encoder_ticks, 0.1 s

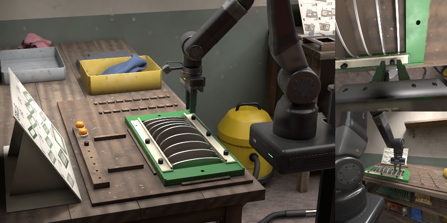R joints 13 25 112 0 43 -14, 383 -144 941, 0 -1 -100, 1 -100 1, 27. Torso joints 469. Base. Camera 968 1551 1625, -26 -89 -36, -96 28 0
2198,2331,3320,2043,2538,1894,27,469,0,0,2048

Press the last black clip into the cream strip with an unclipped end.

2161,2364,3247,2043,2579,1930,27,469,0,0,2048
